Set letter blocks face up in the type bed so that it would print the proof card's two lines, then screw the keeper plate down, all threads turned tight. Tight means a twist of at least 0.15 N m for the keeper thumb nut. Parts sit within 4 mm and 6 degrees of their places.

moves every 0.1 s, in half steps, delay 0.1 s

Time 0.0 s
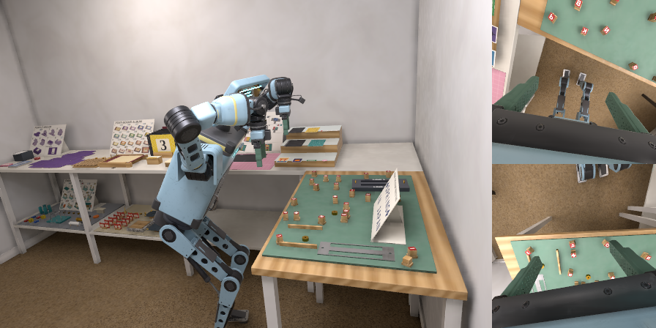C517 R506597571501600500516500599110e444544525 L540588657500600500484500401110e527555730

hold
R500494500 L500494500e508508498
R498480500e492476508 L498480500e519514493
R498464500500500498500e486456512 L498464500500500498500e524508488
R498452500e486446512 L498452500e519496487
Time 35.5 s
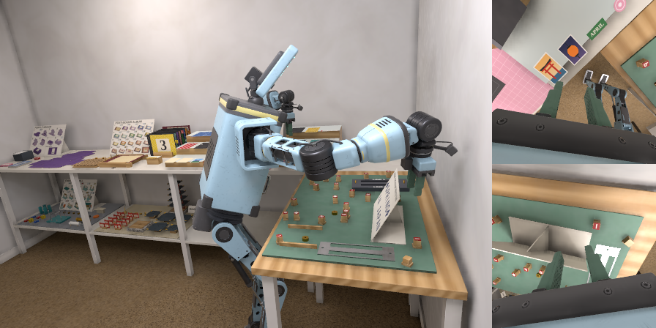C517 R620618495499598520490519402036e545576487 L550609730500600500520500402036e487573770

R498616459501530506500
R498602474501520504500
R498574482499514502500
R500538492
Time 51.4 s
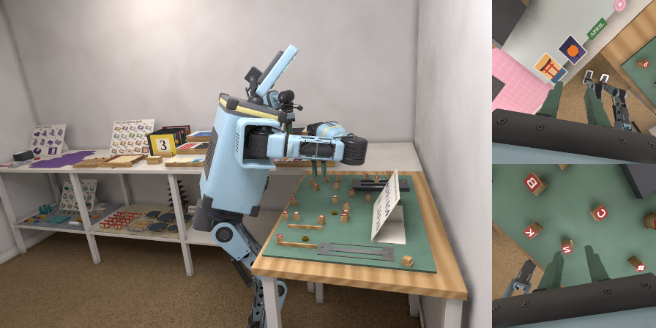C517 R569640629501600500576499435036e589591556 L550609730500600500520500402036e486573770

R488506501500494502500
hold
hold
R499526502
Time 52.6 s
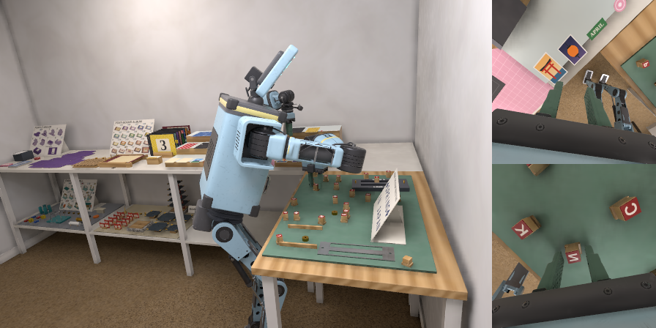C517 R567653630500600500577500436026e588598556 L550609730500600500520500402036e486573770

hold
hold
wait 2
R500460500
R506422500500504500500
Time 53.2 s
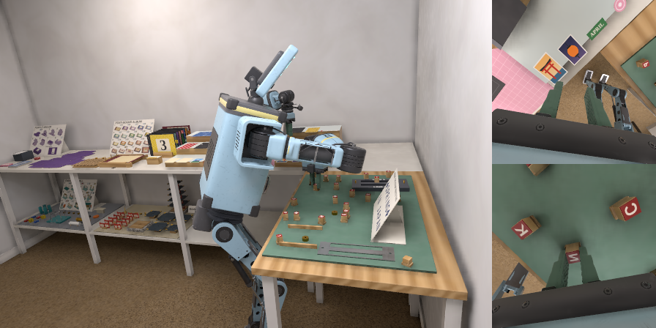C517 R567653630500600500577500436019e588596556 L550609730500600500520500402036e486573770

R543420499498522500500
R582438498494544501500
R614466496492560502500
R631490496492568500500e504476501
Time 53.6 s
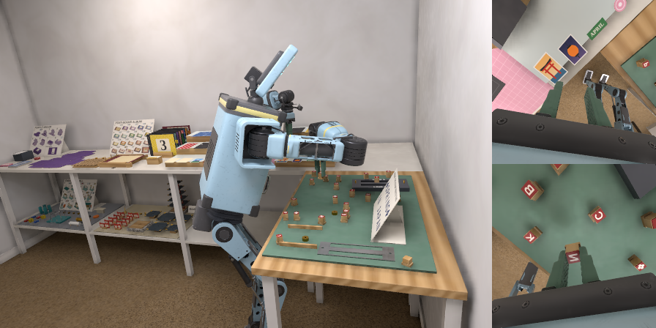C517 R580637630499600497560498420019e590588555 L550609730500600500520500402036e486573770

R639498496491572496500
R639500496490572494500
R633504497490570494500
R629512496490566492500
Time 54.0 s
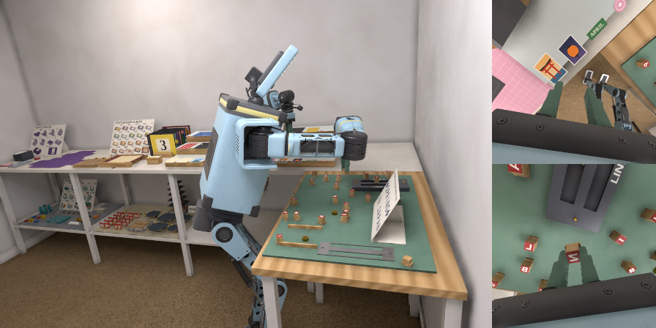C517 R610636628497600491510491401019e591585560 L550609730500600500520500402036e487573770

R606516496492554492500
R576516497494540493500
R545512499497522495500
R521508501499508496500
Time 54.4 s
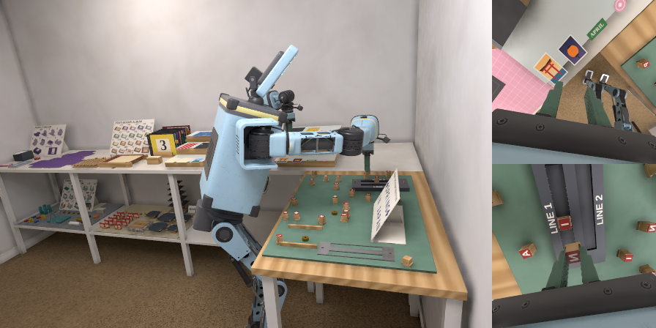C517 R630639627496599487473486405019e590584570 L550609730500600500520500402036e487573770

R506504500500502498500
hold
hold
R500508502
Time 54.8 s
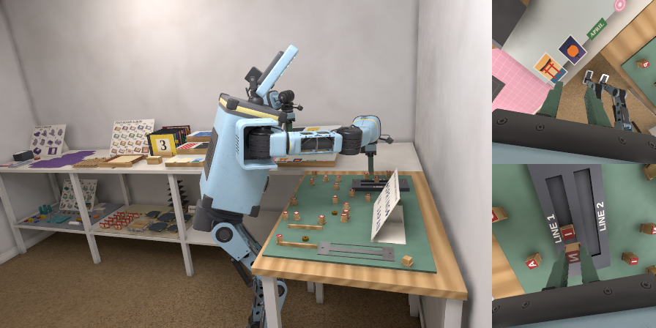C517 R631640627497599486472486405019e590584570 L550609730500600500520500402036e487573770

R500518502500500498500
R500528502
R500532500
R500530500
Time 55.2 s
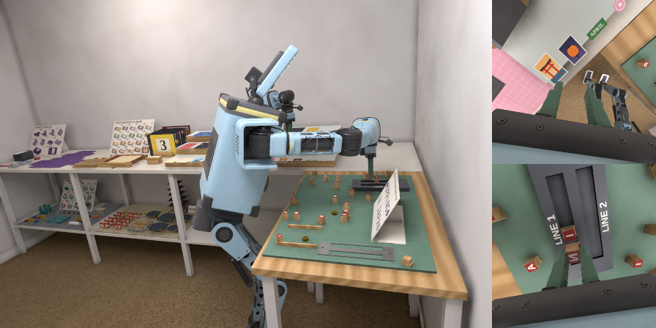C517 R631644627498599486471486405019e590587571 L550609730500600500520500402036e487573770

R500524500
R501514504
R501506506502500500500
R503506503510500498500
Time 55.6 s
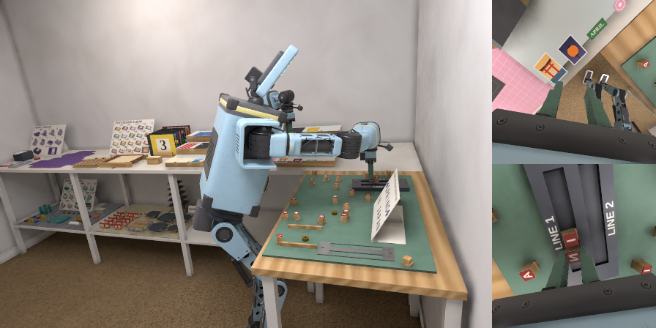C517 R631649627498599486472486405019e590589572 L550609730500600500520500402036e487573770

R504508501519500495500
R504510499521500495500
R504508501516500496500
R502504501508500498500
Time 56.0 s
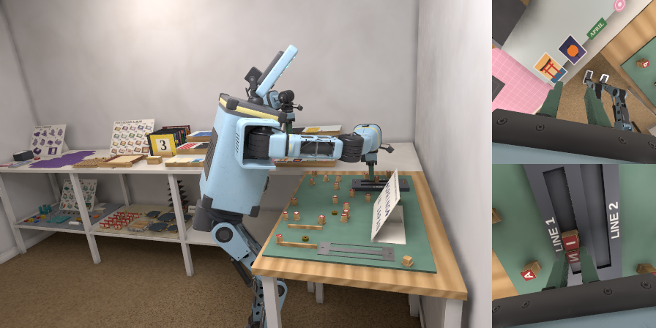C517 R632650627501600497471498404019e590591563 L550609730500600500520500402036e487573770

hold
hold
R501502504502500500512
hold
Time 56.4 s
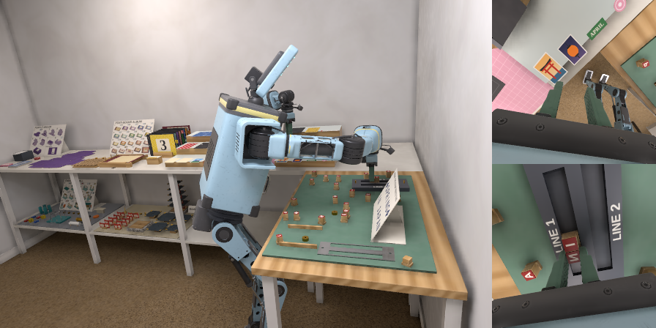C517 R632651627501600499471499404019e590591563 L550609730500600500520500402036e487573770

hold
hold
R500498498
R500496498
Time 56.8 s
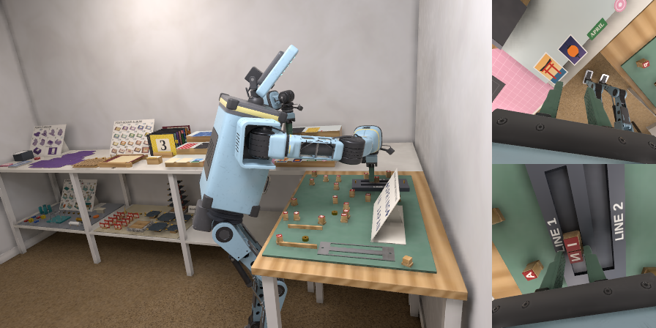C517 R632651627501600500471500404031e590591563 L550609730500600500520500402036e487573770

R500490500
R500460498
R497430488500498500505
R487434448500490500500
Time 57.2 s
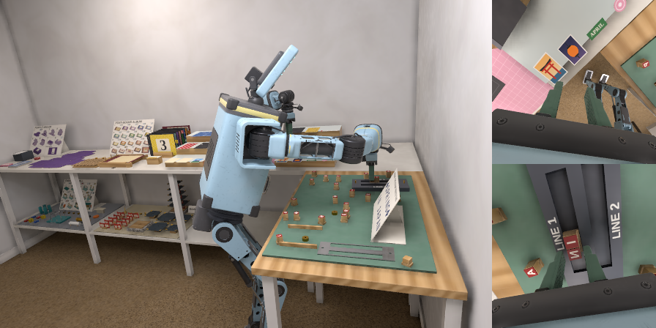C517 R632645627502600500472500404031e590587561 L550609730500600500520500402036e487573770

R474456404498482500500
R465480377498478500500
R455494371500476502500
R447502373500476502500
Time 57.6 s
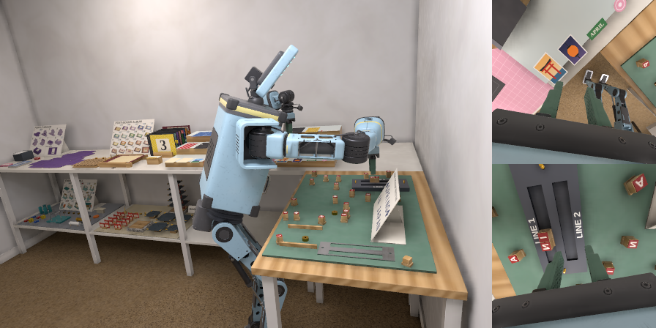C517 R626636606502600500485500401036e586585535 L550609730500600500520500402036e486573769

R444502374499476502500
R438502375499476502500
R436502376500476502500
R434502378500476502500
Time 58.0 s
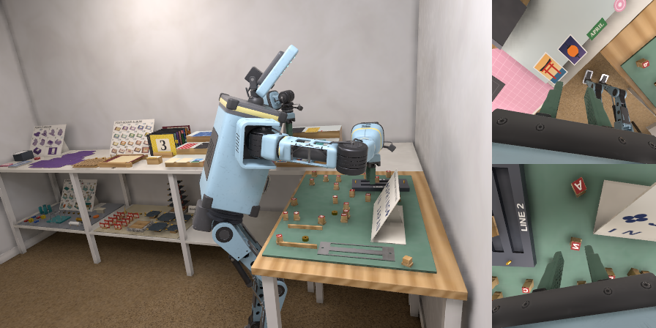C517 R613636579502600500503500400036e571585509 L550609730500600500520500402036e486573770

R432504379499476502500e403480403
R433502381499476502500
R436502378500476502500
R442502376500476500500
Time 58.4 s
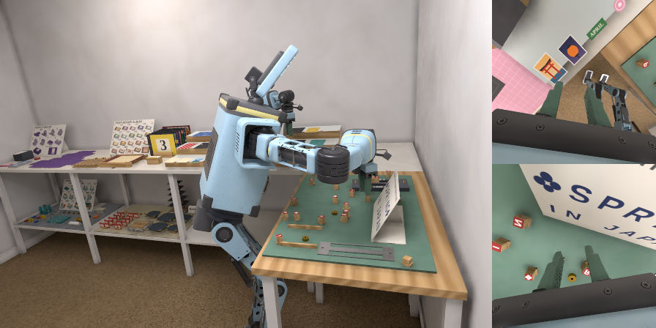C517 R599636552501600500521500402036e548580489 L550609730500600500520500402036e486573770

R447500373498476500500
R460500372500476502500
R473502369500476502500
R490500369500476500500
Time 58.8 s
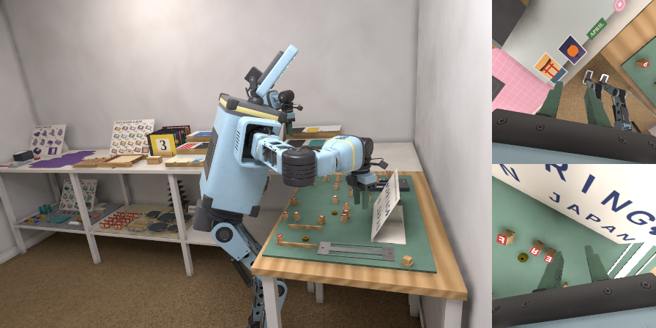C517 R588636524500600500538500408036e522574480 L550609730500600500520500402036e486573770

R506500367498476500500e444492491
R525500368500478500500
R540502370500478500500
R553510375498478499500
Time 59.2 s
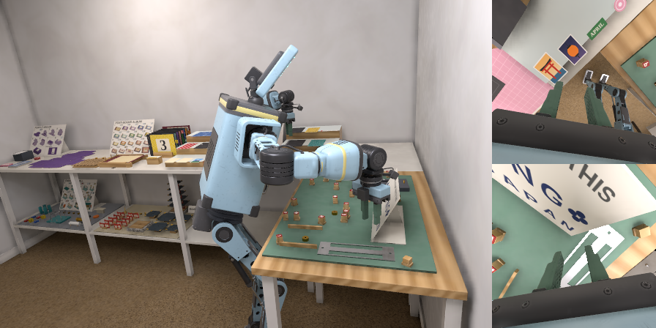C517 R590636494500600501553501415036e516573479 L550609730500600500520500402036e486573770

R558518384498480499500
R551520407498484500500
R541520432498488500500
R525512467
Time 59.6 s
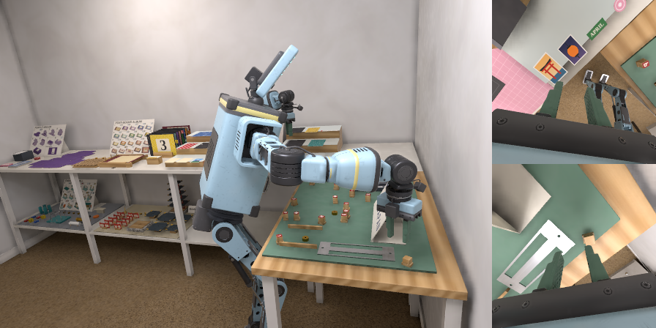C517 R600640471499600501564501423036e526576481 L550609730500600500520500402036e487573770

hold
hold
R500500502
R505496503500506500500
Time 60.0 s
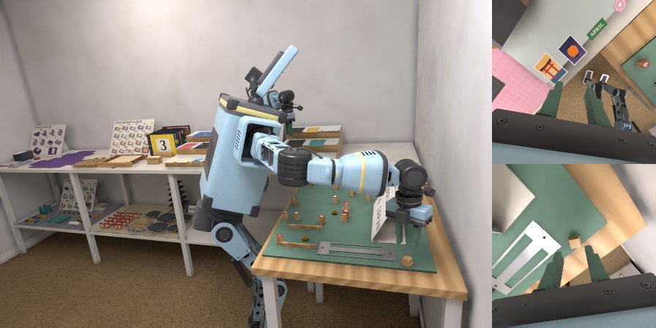C517 R602641469500600500565500424036e527576481 L550609730500600500520500402036e487573770

R525474516500532500500
R546450534500558500500
R551450541500566500500
R546464534500560500500
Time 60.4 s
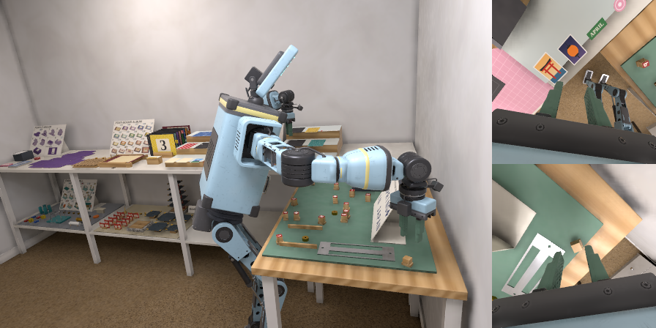C517 R609634473500600500540500409036e534577483 L550609730500600500520500402036e487573770

R528482520500536500500
R510494506500512500500
hold
hold
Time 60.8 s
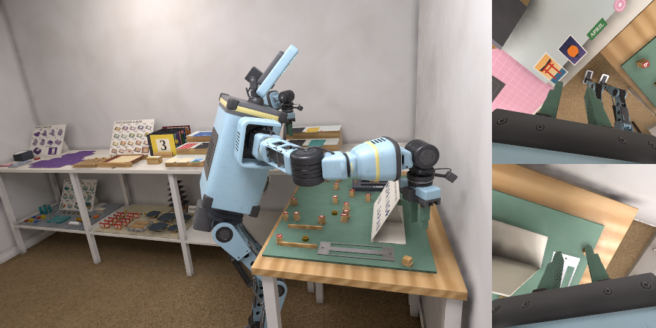C517 R614630477500600500519500402036e537577484 L550609730500600500520500402036e487573770

R478484495500476500500
R452466491500450500500
R430450485500430500500
R419442481500418500500
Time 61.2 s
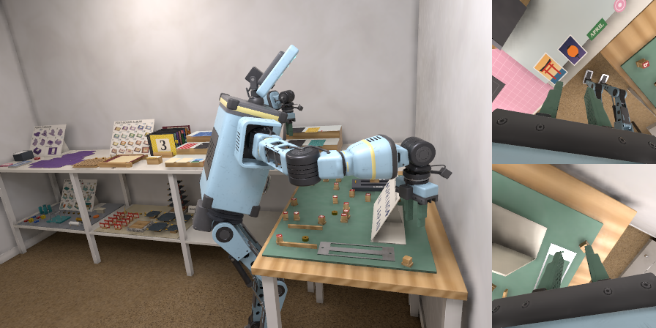C517 R607625476500600500543500410036e528575481 L550609730500600500520500402036e487573770

R417438482500414500500e424488484
R421442483500418500500e434494490
R434454486500432500500e443498494
R452466489500452500500
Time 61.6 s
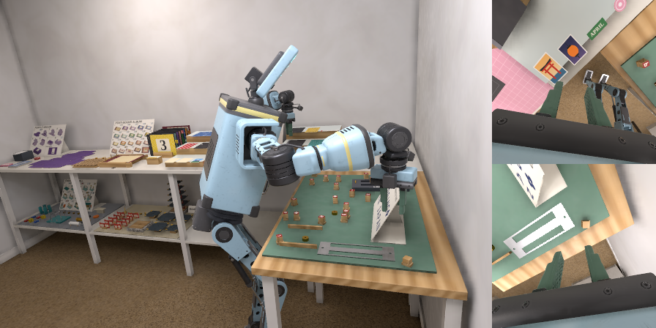C517 R590612472500600500587499451036e513573479 L550609730500600500520500402036e487573770

R476482496500474502500
R494496500
hold
hold
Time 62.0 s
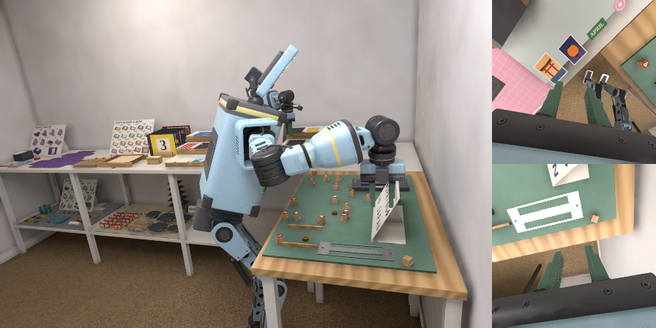C517 R585609471500600500594500467036e511573479 L550609730500600500520500402036e487573770

hold
B499499494
B498496485
B497494474
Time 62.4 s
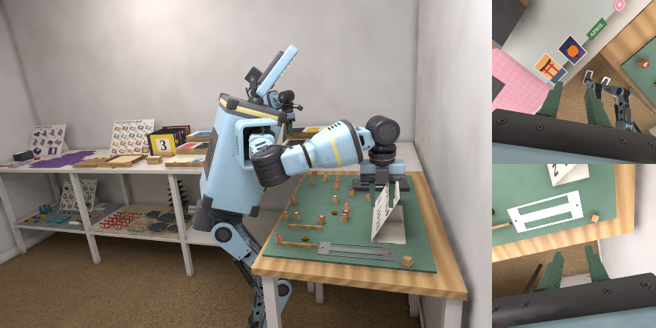C517 R583609470500600500594500465036e508573478 L551609729500600500519500402036e489573769

B495492464
B493489454
B492487445
B491486438
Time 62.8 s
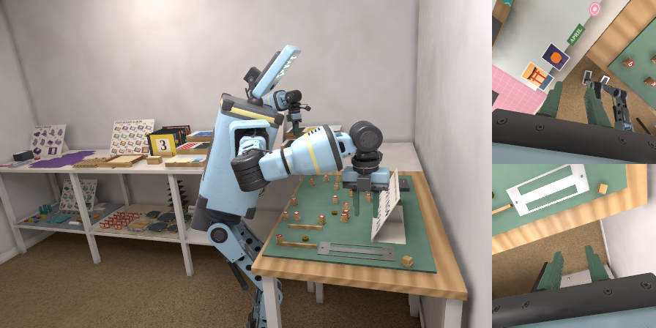C517 R563609454500600500589500454036e486573471 L562609716500600500507500400036e507573762

B490485432
B490484427
B489483424
B489482422
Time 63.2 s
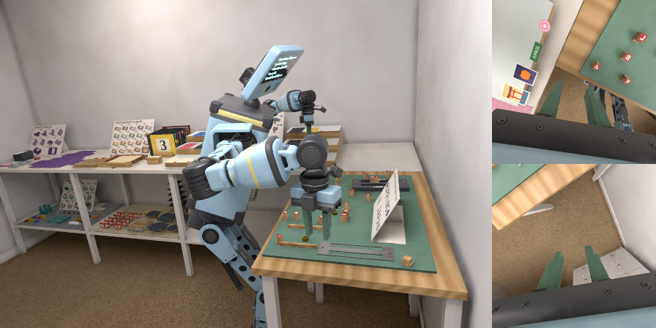C517 R522609434500600500577500436036e450573466 L576609690500600500486500401036e534573746

B488482421
B489482422
B489483425
B490484430
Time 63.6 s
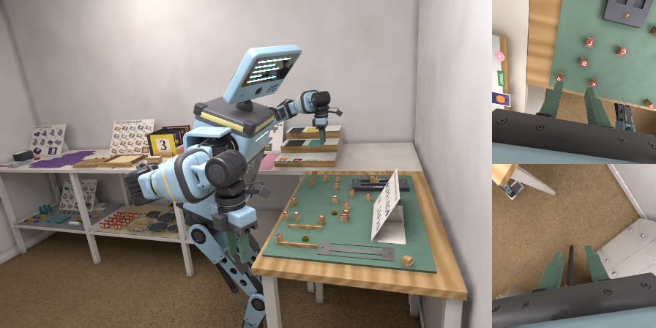C517 R472609421500600500560500420036e410573470 L586609657500600500463500407036e558573722

B490486435
B492487442
B493488449
B494490458
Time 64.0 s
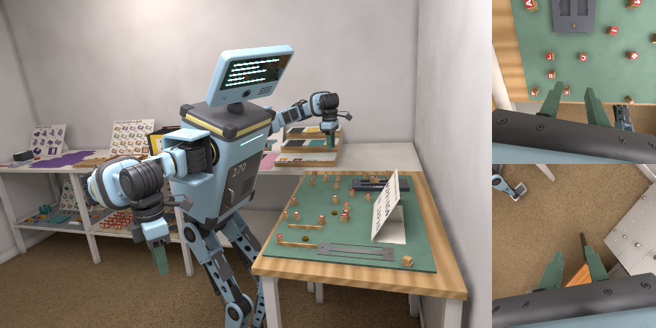C517 R431609421500600500543500410036e381573480 L588609630500600500446500416036e572573700

B495493468
B497495478
B499498489
hold
